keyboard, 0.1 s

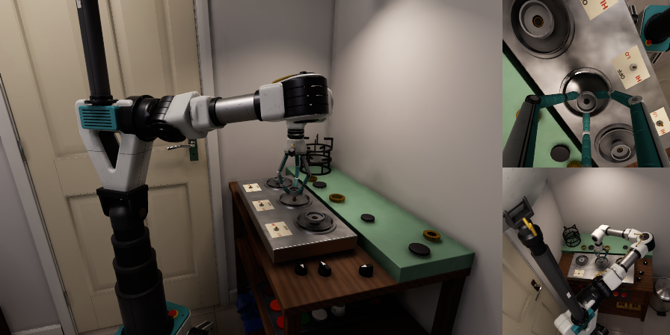R 152 427 988, 0 100 0, -67 0 74, 38, tips 0 -24 199, 22 13 200, -23 14 199. Base. Camera 1335, -1 32 95, 100 3 0

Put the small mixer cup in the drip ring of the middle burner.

> d1 f6 x15
